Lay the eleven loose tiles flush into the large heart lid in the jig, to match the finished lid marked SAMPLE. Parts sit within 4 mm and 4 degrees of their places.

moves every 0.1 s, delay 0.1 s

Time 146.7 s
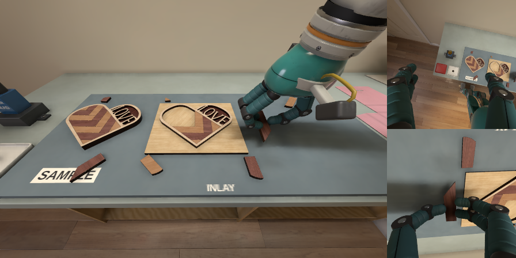C545 R532546300492597524401490509014t500482630i512513631m488513631e609473273 L392436281494591541599499517126t500575645i512426647m488426647e368429206 E500545

R468497506503534514500
R467498506499534514500
R467499507496534513500
R466500507493534512500
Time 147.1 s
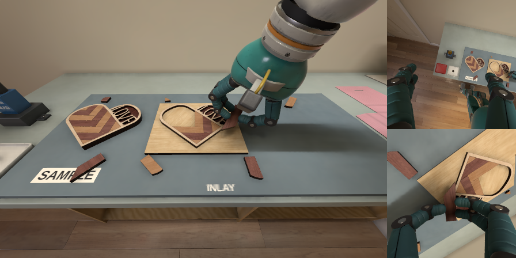C545 R518545303487595530422472556014t500482630i512513631m488513631e599483277 L392436281494591541599499517126t500575645i512426647m488426647e368429206 E500545

R466501507490535510500
R467502508487535506500e461513513
R468503508485533502500e456508513
R469504508484532499500e453507511
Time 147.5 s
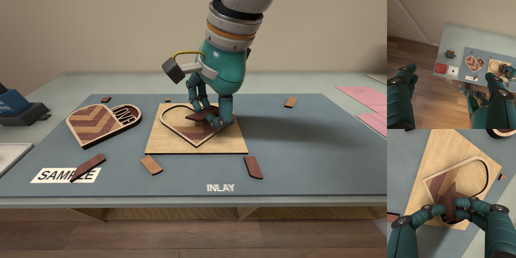C545 R503546306491598518465480592014t500482630i512513631m488513631e582489282 L392436281494591541599499517126t500575645i512426647m488426647e368429206 E500545

R473507506486528497500e455506508
R477509505489523496500
R484510504493516497500
R490509503497509499500
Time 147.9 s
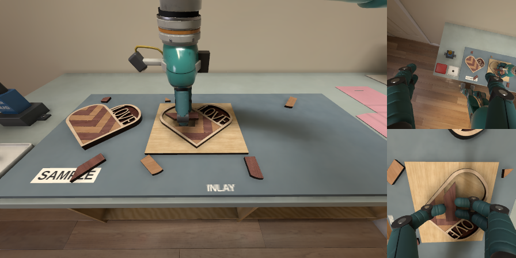C545 R493549308500600502499498600014t500482630i512513631m488513631e565492284 L392436281494591541599499517126t500575645i512426647m488426647e368429206 E500545

R496506501500504500500
hold
hold
R500500500500500500500
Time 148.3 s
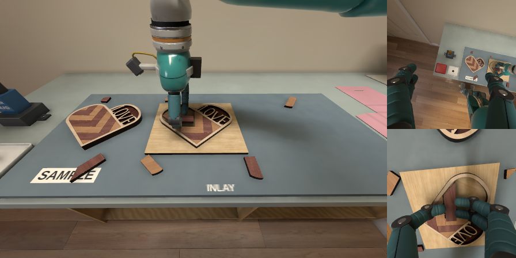C545 R492551308500600501503499600014t500482630i512513631m488513631e563493284 L392436281494591541599499517126t500575645i512426647m488426647e368429206 E500545

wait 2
R500502501500500499500
R501504501500500498500
R501505501
R500505500
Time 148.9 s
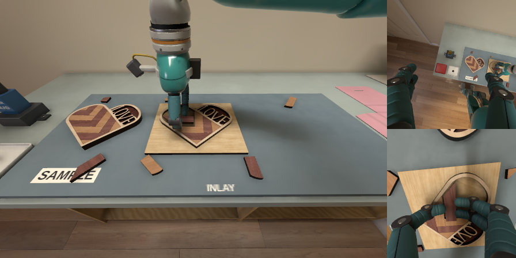C545 R492552308502600501503499600014t500482630i512513631m488513631e562493284 L392436281494591541599499517126t500575645i512426647m488426647e368429206 E500545

R500504499
R501501498
R501500496
R502500495
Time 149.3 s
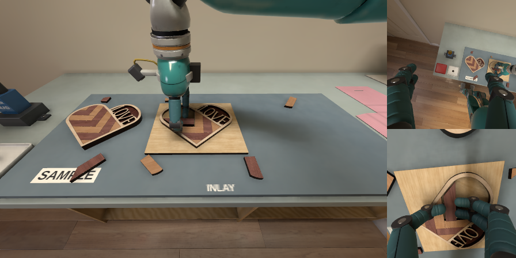C545 R493553308502600501503499600014t500482630i512513631m488513631e563493284 L392436281494591541599499517126t500575645i512426647m488426647e368429206 E500545

hold
hold
hold
hold
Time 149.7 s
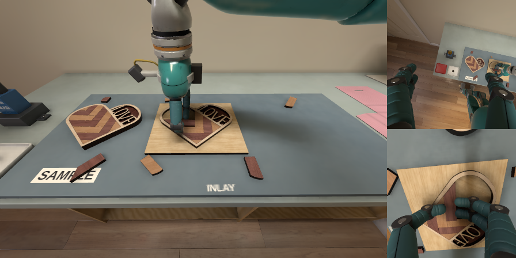C545 R493553307502600501503499600014t500482630i512513632m488513632e563494284 L392436281494591541599499517126t500575645i512426647m488426647e368429206 E500545

Rt500502499i500498499m500498499 L493501503t500492500i500509500m500509500
Rt500499500i500499500m500499500 L485502507t500488500i500512500m500512500
Rt500498500i500502500m500502500 L480503510499498499500t500489500i500511500m500511500
Rt500497500i500503500m500503500 L478506512499496499500t500491499i500511499m500511499
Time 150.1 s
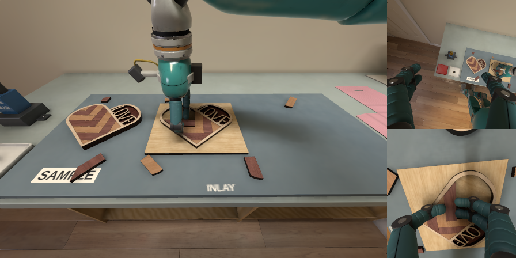C545 R493553307502600501503499600015t500482630i512514632m488514632e563494284 L387436284494591540598499518110t500564646i512437647m488437647e368429206 E500545

Rt500495500i500505500m500505500 L478513514498493498500t500493500i500511500m500511500
R501499500t500492500i500509500m500509500 L480518513498489498500t500494500i500511500m500511500
R505492500500499500500t500496499i500507499m500507499 L489527513497483497500t500494500i500512500m500512500
R511483500502498501500 L500535510497476495500t500493500i500512497m500512497
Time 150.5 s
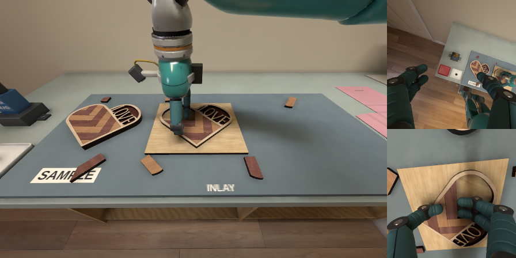C545 R494552307502600501502499600029t500475630i512521631m488521632e564493284 L379445290491593535594496534089t500557646i512450647m488450647e367430209 E500545

R523479500507495503500 L510539507498473495500t500493500i500512493m500512493
R536478500512492504500t500501500 L517537502500474495500t500492500i500513486m500513486
R547480499515489505500 L523536499501475494500t500491498i500511487m500511487
R553482499516487504500 L525535498502475493500t500491494i500510491m500510491
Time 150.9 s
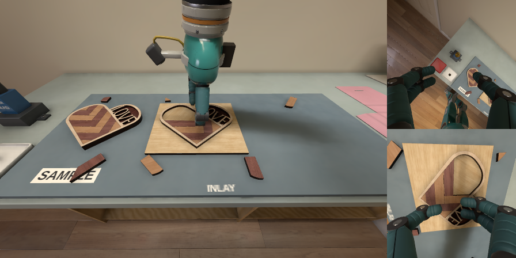C545 R508542307494598518491482598030t500476630i512523631m488523631e585489281 L385462291486595529572489568063t500547645i512467635m488467635e367430208 E500545

R555485499513486501500e563482477 L526535498503476493500t500491491i500508496m500508496
R554486499510486498500 L527534497503476493500t500490488i500502499m500502499
R555487500507486494500 L528534496502477491500t500489489i500504500m500504500
R556488501504486491500 L529533495501478490500t500490493i500502500m500502500
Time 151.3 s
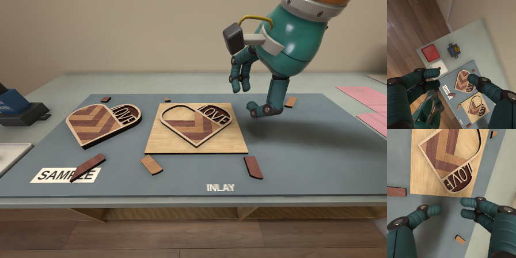C545 R533536307491594532470467589030t500476630i512523631m488523631e610481270 L397477290487595527541480589044t500534633i512473631m488473631e366432211 E500545

R556490501501486490500 L528532495501479491500t500493497
R555491501499486489500 L528532495500479491500t500501502i500502499m500502499
R554492501498486488500 L528532495499479491500t500499501i500507497m500507497
R554493501498487489500 L529532495499480491500t500497499i500501500m500501500
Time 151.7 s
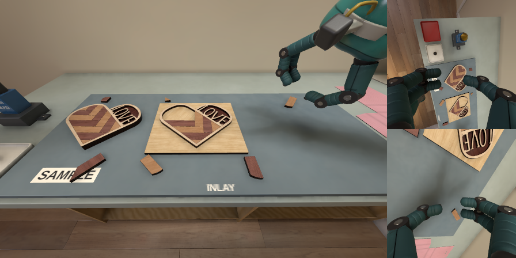C545 R558532308500595532446473580030t500476630i512523631m488523631e625469257 L410492288491597523508477597036t500530632i512477630m488477630e363443220 E500545

R549495501500488491500e520476471 L529532495499480492500i500499501m500499501
R541496500501490493500 L529531494498480493500
R530498500501493496500 L529532494497480493500
R519501501501496498500 L528533495496481494500i500499500m500499500
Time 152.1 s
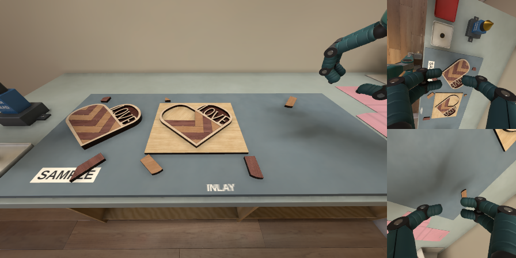C545 R576530308505594533432479571030t500476630i512523631m488523631e632460245 L422506285496598518475481595033t500526629i512476631m488476631e364457233 E500545

R509502501501498499500 L528533495496481495500
L528532494496482495500
L527532494495483496500
L525533494495483497500
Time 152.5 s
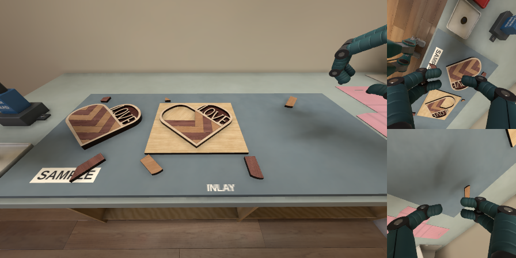C545 R578530308505594533431479569030t500476630i512523631m488523631e633460243 L435520282498599510449490586033t500525629i512475631m488475631e369473245 E500545

L525534495495484497500
L524534495495485498500
L520533495496488499500e516526512
L516531496497490499500e513522507
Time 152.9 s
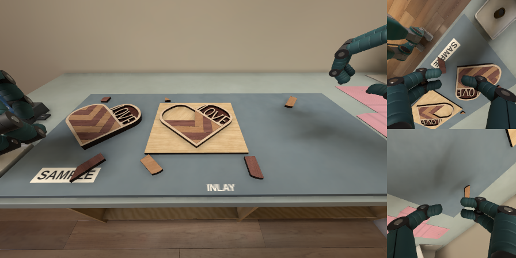C545 R578530308505594533431479569030t500476630i512523631m488523631e633460244 L445536280499600503431498572033t500525629i512475631m488475631e376486252 E500545

L512526497498493499500e510519503
L509523498499495500500e508516501
L505517499499497500500
L503513499
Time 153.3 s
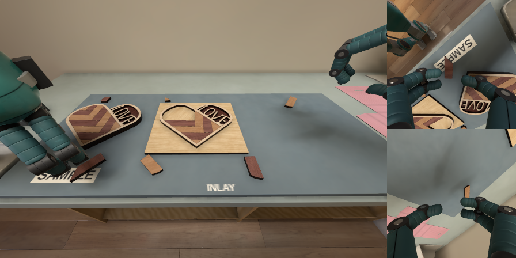C545 R578530308505594534431479569030t500476630i512523631m488523631e633460243 L449546279500600500425500566033t500525629i512475631m488475631e380493253 E500545

hold
L500502500
L500500500
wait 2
L500497499501500500500
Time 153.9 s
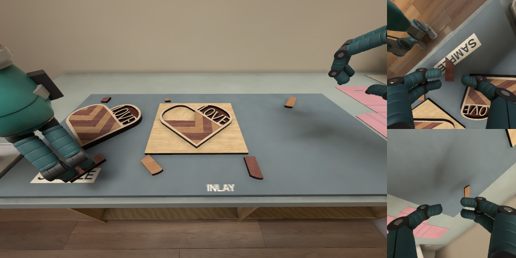C545 R578530308505594533431479569030t500476630i512523631m488523631e633460244 L449548279500600500425500566033t500525629i512475631m488475631e380495253 E500545

L500496499502500500500
L500502498503499499500
L501510497
L500513497499499500500
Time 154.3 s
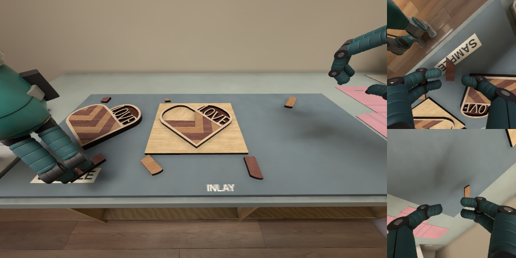C545 R578530308505594533431479569030t500476630i512523631m488523631e633460244 L450549278501600503424499565033t500525629i512475631m488475631e379495251 E500545

L500513499497499501500
L500510500
L500507500
L500503499
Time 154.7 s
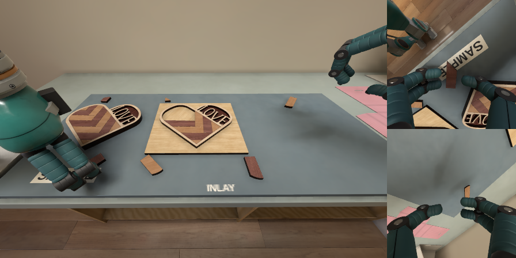C545 R578530308505594533431479569030t500476630i512523631m488523631e633460243 L449554278500600500424500565033t500525629i512475631m488475631e380498251 E500545

hold
hold
hold
L500504500t500495500i500505500m500505500
L501507500
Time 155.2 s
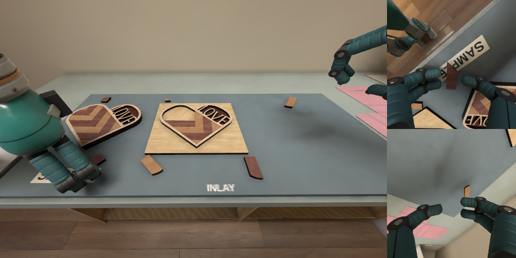C545 R578530308505594533431479569030t500476630i512523631m488523631e633460244 L449554278500600500424500565032t500525629i512476631m488476631e380498250 E500545

L501505500i500505500m500505500
Lt500497500i500505500m500505500
Li500505500m500505500
Lt500498500i500505500m500505500
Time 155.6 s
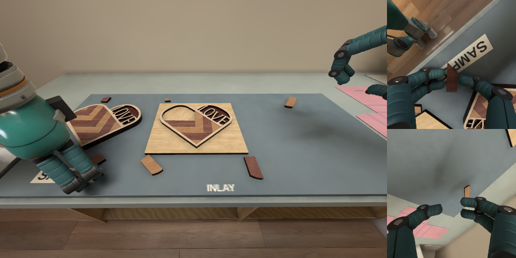C545 R578530308505594533431479569030t500476630i512523631m488523631e633460244 L450556278500600500424500565020t500520630i512482631m488482631e381499250 E500545

Lt500497500i500505500m500505500
Lt500496500i500505500m500505500
Lt500496500i500505500m500505500
Lt500500499i500501499m500501499
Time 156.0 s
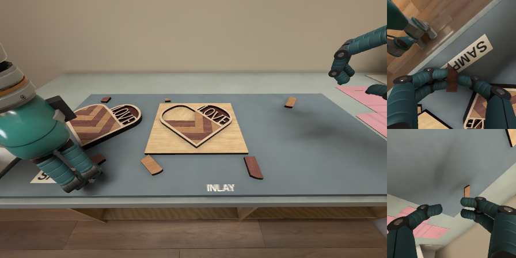C545 R578530308505594533431479569030t500476630i512523631m488523631e633460244 L450556278500600500424500565014t500518630i512487631m488487631e381499250 E500545

Lt500498498i500502498m500502498
Lt500497497i500502498m500502498
L500497500t500496498i500503499m500503499
L501493500499501500500
L504487504500505500500
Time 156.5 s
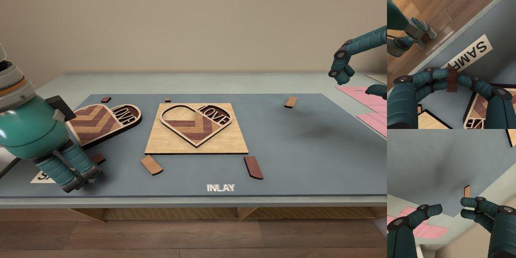C545 R578530308505594533431479569030t500476630i512523631m488523631e633460244 L450555278500600500424500565014t500518630i512487631m488487631e381498251 E500545

L509484508501510500500
L516485513504519500500
L521487517508528500500
L525490519511535500500
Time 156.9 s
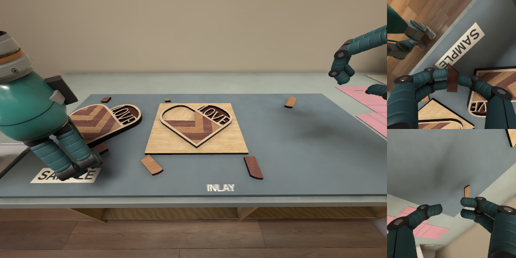C545 R578530308505594533431479569030t500476630i512523631m488523631e633460244 L455548282500600504440497580014t500518630i512487631m488487631e385496258 E500545

L526492520513539501500
L526494520514539502500
L526495520514539503500
L525497520513538505500
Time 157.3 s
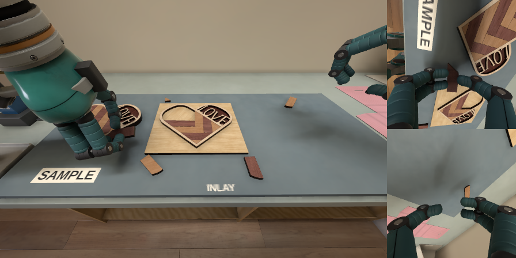C545 R578530308505594533431479569030t500476630i512523631m488523631e633460244 L467545292506597522494478597014t500518630i512487631m488487631e391493265 E500545

L525498521510538507500e514488517
L525499522507539509500e519484521
L526499523503539511500
L526501522499539513500
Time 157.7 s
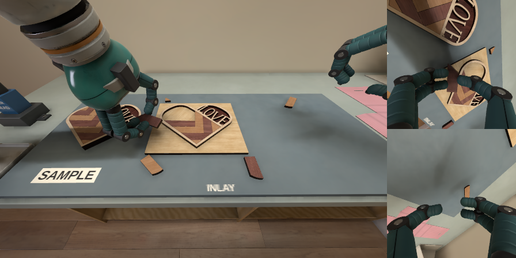C545 R578531308505594533431479569030t500476630i512523631m488523631e633460244 L478545302511595530552469580014t500518630i512487631m488487631e399487274 E500545

R500499500 L526501523496540513500
L524503523492538513500
L523505522489536513500
L521506519489532511500
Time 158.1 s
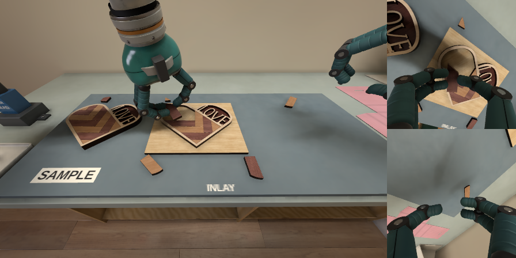C545 R578530308505594533431479569030t500476630i512523631m488523631e633460244 L489545311506599515592488538014t500518630i512487631m488487631e416480284 E500545

L518507516490527508500
L512510511493519505500
L507511507497512503500
L503507504499505501500
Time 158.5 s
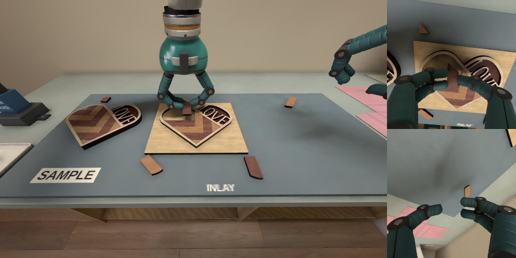C545 R578530308505594533431479569030t500476630i512523631m488523631e633460244 L496549317499600500600501503014t500518630i512487631m488487631e430480287 E500545

hold
hold
hold
L501502499500500499500
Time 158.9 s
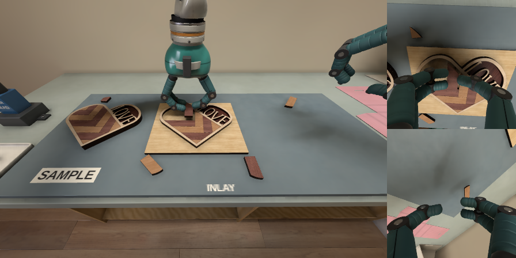C545 R578530308505594533431479569030t500476630i512523631m488523631e633460244 L497550318499600500600501501014t500518630i512487631m488487631e430480287 E500545

L501504499500501499500
L501505499
L501505499
hold
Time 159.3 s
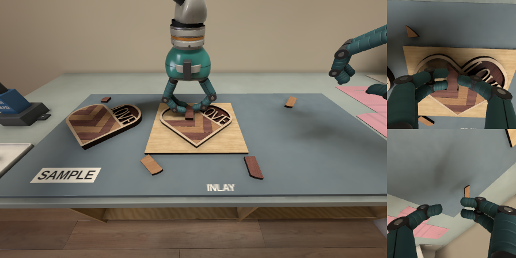C545 R578530308505594533431479569030t500476630i512523631m488523631e633460244 L497552317500600500600500500014t500518630i512487631m488487631e430482287 E500545

L501501499
L503500499
L504500498
hold
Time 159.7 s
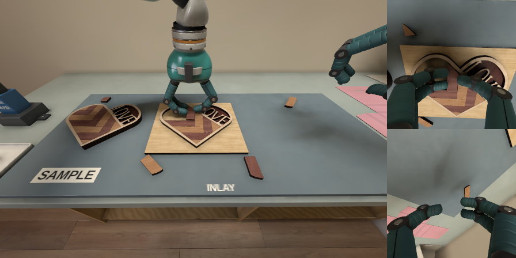C545 R578530308505594533431479569030t500476630i512523631m488523631e633460244 L498553317500600500600500500014t500518630i512487631m488487631e431482287 E500545

hold
R499504508497499500500t500499500i500501500m500501500 Lt500497499i500502499
R498509517495498500500 Lt500499500i500501500m500501500
R495515524495497500500 Lt500501500i500499500m500499500
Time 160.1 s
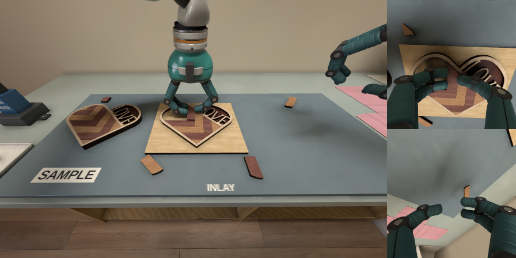C545 R578532312505595530430482569031t500475630i512523631m488524631e631462247 L498553317500600500600500500014t500518630i512487631m488487631e431482287 E500545

R495521530494496500500 Lt500503500i500498500m500498500
R494527535492496501500 Lt500504500i500496500m500496500
R494530537489496501500 L500499500t500505500i500495500m500495500
R495530532486496502500 L496492500501500500500t500505500i500491500m500492500
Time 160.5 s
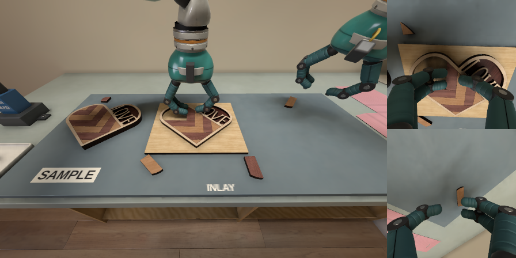C545 R575544326502599517426490567032t500475630i512524631m488524631e622472261 L498552316500600500600500500021t500522630i512484631m488484631e431482287 E500545

R496528526485497502500 L489483499503500499500
R498521515489498501500 L476477497509500497500t500501499i500495499m500495499
R499515506495499500500 L463476494514500495500
R500507502 L452478491517500494500
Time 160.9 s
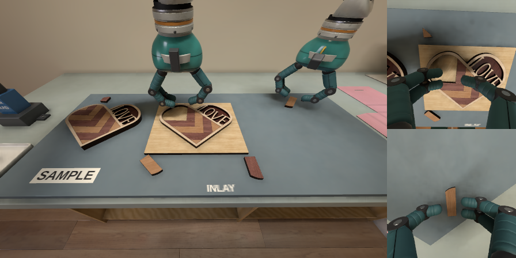C545 R574553333500600500424500565032t500475630i512524631m488524631e611479270 L488543315504599513600496500030t500524629i512477631m488477631e416476284 E500545

L446481490517500495500
L444484491512500498500t500500501
L443485492507500501500
L444487493503500503500
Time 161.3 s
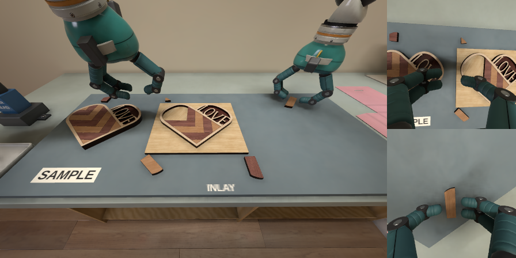C545 R574554333500600500424500565032t500475630i512524631m488524631e611479270 L464535312507594533600493499030t500524629i512477630m488477630e389470271 E500545

L443489494499499505500
L443491494497499506500
L446492494497499507500
L451494494499499506500
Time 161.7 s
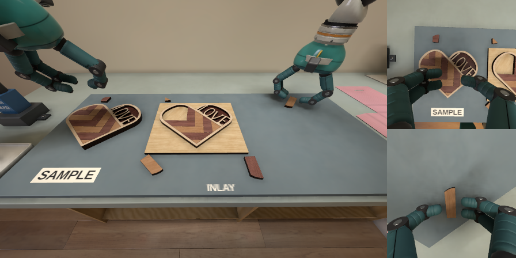C545 R574554333500600500424500565032t500475630i512524631m488524631e611479270 L439531309499595531600501500030t500524630i512477630m488477630e375461256 E500545

L457496495500499504500
L469498496501499502500
L480500498
L490501499501500500500
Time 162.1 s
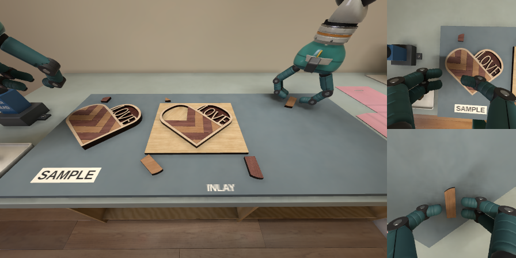C545 R574554333500600500424500565032t500475630i512524631m488524631e611479270 L424530307495594533600505501030t500524630i512477630m488477630e369457245 E500545

hold
hold
hold
R500504501t500506500i500495500m500495500
R500508501
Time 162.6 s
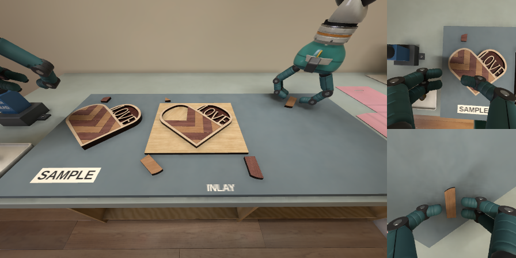C545 R574555333500600500424500565030t500476630i512523631m488523631e611479270 L423530307495594533600505501030t500524630i512477630m488477630e369456244 E500545

R500506500499501500500i500495500m500495500
Ri500495500m500495500
R500500500t500502500i500495500m500495500
Rt500502500i500495500m500495500
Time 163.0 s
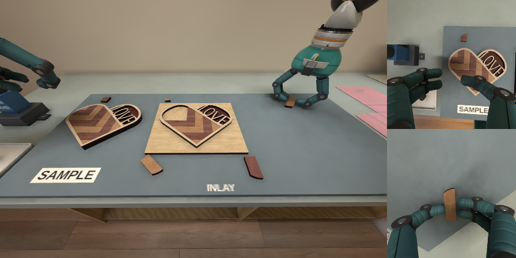C545 R574556333500600499424500566019t500481630i512517631m488517631e610480270 L423530307495594533600505501030t500524630i512477630m488477630e369456244 E500545

Rt500503500i500495500m500495500
Rt500504500i500495500m500495500
Rt500499500i500495500m500497500
Rt500501499i500499499m500498499
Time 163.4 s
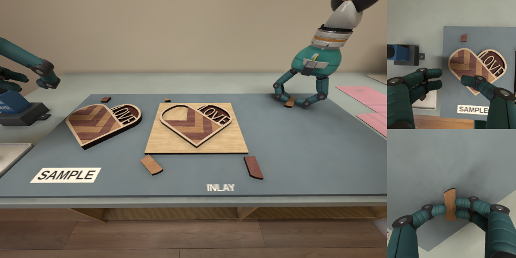C545 R574556333500600500424500566013t500483630i512513631m488513631e610480270 L423530307495594533600505501030t500524630i512477630m488477630e369456244 E500545

R501498499t500503497i500498498m500498498
R500494499i500499498
R493488499501501501500t500505498i500497499m500497499e502491500
R485484497502503501500
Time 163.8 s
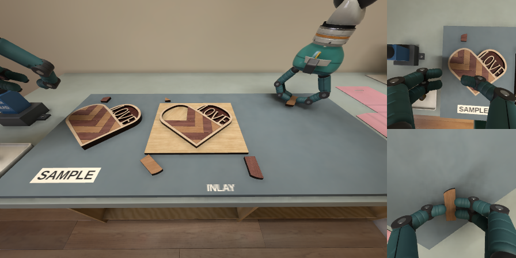C545 R573553333500600500425500566013t500483629i512513631m488513631e611478270 L423530307495594533600505501030t500524630i512477630m488477630e369456244 E500545

R472484493507507501500
R461487489513511501500i500496498
R452489486517514503500
R446491485517516506500
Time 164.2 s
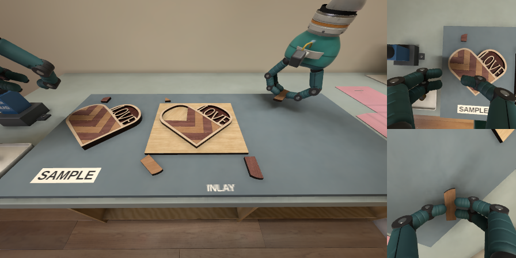C545 R557547329499598518436485575013t500483630i512513631m488513631e612477269 L423530307495594533600505501030t500524630i512477630m488477630e369457244 E500545

R443494485514516509500
R444496486510516510500
R444498486504516511500
R445498487499516511500
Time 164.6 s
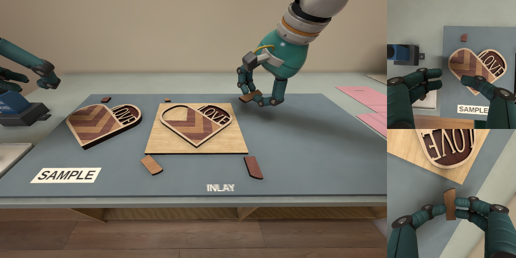C545 R532545323491594534459465584013t500483630i512513631m488513631e605484273 L423530307495594533600505501030t500524630i512477630m488477630e369457244 E500545

R445499487494516509500e461514519
R445501488489516507500e454510520
R444503489484516504500
R445504489481516501500
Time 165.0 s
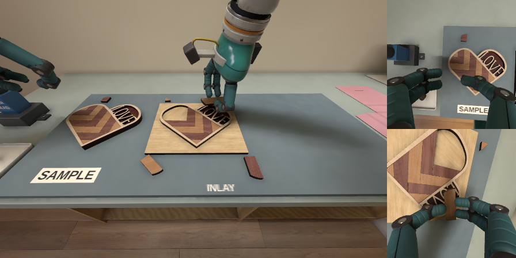C545 R507545317489597522485477596013t500483630i512513631m488513631e584490281 L423530307495594533600505501030t500524630i512477630m488477630e369456244 E500545

R451507490482514498500
R460509492486511497500
R473510494492507498500
R486511497496504499500
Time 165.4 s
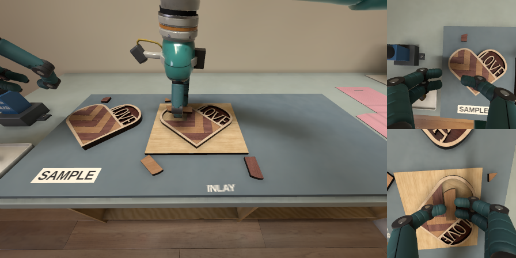C545 R489549313494600502502498600013t500483630i512513631m488513631e562492284 L423530307495594533600505501030t500524630i512477630m488477630e369457244 E500545

R495507499
hold
R500500500501500500500
hold
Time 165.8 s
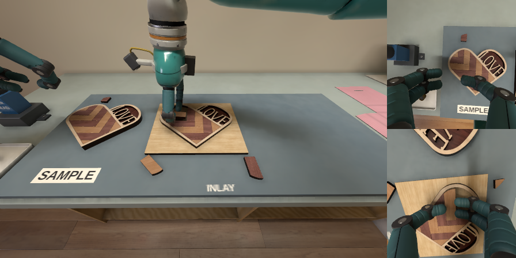C545 R488551313495600501504499600013t500483630i512513631m488513631e560493284 L423530307495594533600505501030t500524630i512477630m488477630e369457244 E500545

hold
R500502501
R500504501501500499500
R500505500
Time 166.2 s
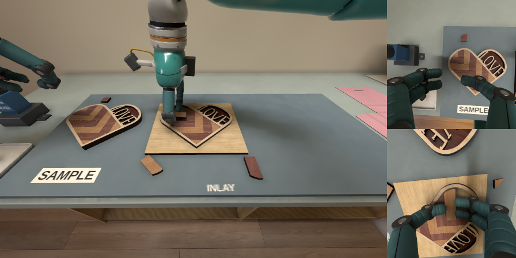C545 R488552313495600502504498600013t500483630i512513631m488513631e560493284 L423530307495594533600505501030t500524630i512477630m488477630e369457244 E500545

R500504500
hold
R501501499
R502500498
